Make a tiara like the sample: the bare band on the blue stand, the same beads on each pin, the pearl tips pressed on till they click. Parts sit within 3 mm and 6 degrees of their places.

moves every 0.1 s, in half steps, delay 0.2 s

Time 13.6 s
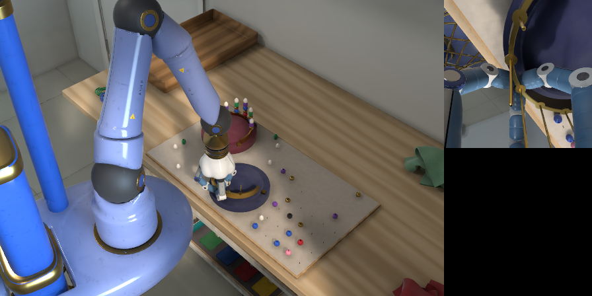C544 R494778497500600500596500473006t500489632i509505632m490505631e457642490

R509508494500498500500
R513512492500496500500
R508512496500496500500
R501510498t500501500
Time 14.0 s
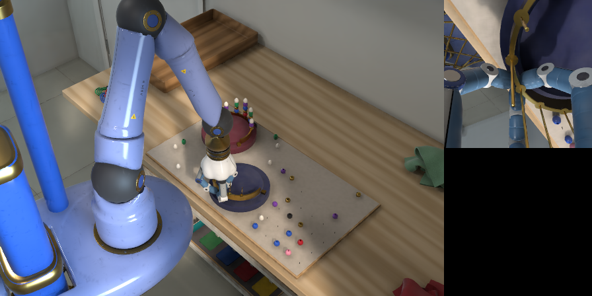C544 R495779496500600500597500474006t500489632i509505632m490505632e459643490

R500508500i498499498
R500506500i498499499
R498506499
Rm502500499
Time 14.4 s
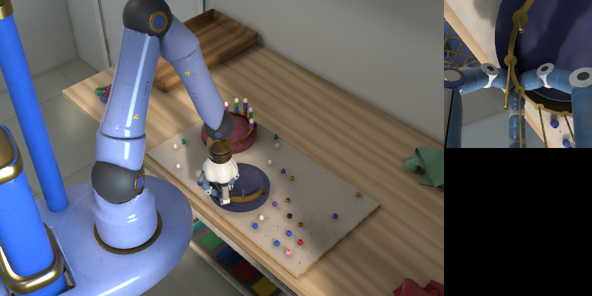C544 R496781496500600500597500475005t500489632i509505631m490504632e462644491

Rt500501499
Rm503500499
hold
Rt500502499
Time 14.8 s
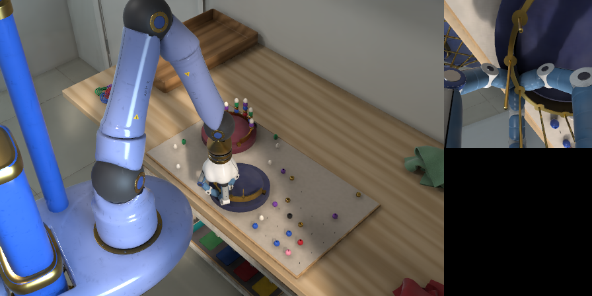C544 R496781496500600500597500475005t500489632i509505630m490504632e462644491

Rm502500499
R498502499t500501499i499499500m501500499
R498500499t500499500i501500500m499500500
Rt500498500m499501500
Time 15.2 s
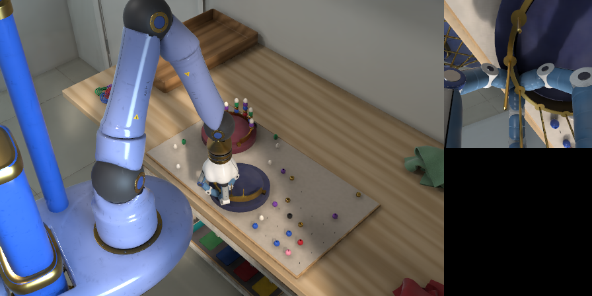C544 R496781496500600500597500475005t500489632i509505630m491504632e462644491

R500500500t500497500i502501500m498501500
R500498500t500497500i502501500m497502500
Rt500495500i505503500m495503500
R502500501t500494500i508505501m494505500
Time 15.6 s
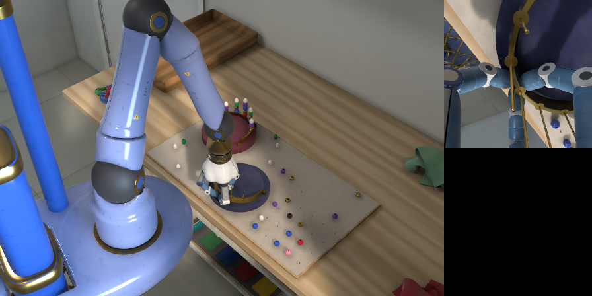C544 R496781495500600500597500475009t500487632i510506630m489505631e462644491

R503500502500502500500t500495500i508505502m495504501
R502500504500504500500i504503502
R502500504500504500500i502502502
R503500502i502501503m499501501
